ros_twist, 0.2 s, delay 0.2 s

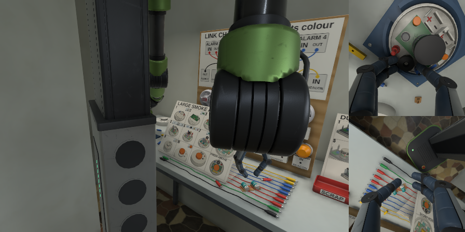R 268 -113 137, -4 -3 -100, -87 50 2, 21, tips 0 -20 145, 12 18 147, -12 18 146. L 175 663 41, -1 0 -100, -87 50 1, 37, tips 0 28 146, 12 -27 146, -12 -26 146. Base. Camera -205 -486 474, 44 86 -27, 89 -45 1

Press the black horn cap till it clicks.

right_twist: {linear: {x: 0.000, y: 0.000, z: 0.000}, angular: {x: 0.00, y: 0.00, z: 0.00}}
right_gripper: {position: 0.021}
right_thumb: {thumb_x: 0.000, thumb_y: 0.000, thumb_z: 0.000}
right_index: {index_x: 0.000, index_y: 0.000, index_z: 0.000}
right_middle: {middle_x: 0.000, middle_y: 0.000, middle_z: 0.000}
left_twist: {linear: {x: 0.053, y: -0.030, z: 0.029}, angular: {x: -0.04, y: -0.09, z: -0.01}}
left_gripper: {position: 0.038}
left_thumb: {thumb_x: 0.000, thumb_y: 0.000, thumb_z: 0.000}
left_index: {index_x: 0.000, index_y: 0.000, index_z: 0.000}
left_middle: {middle_x: 0.000, middle_y: 0.000, middle_z: 0.000}
cmd_vel: {linear: {x: 0.000, y: 0.000}, angular: {z: 0.00}}
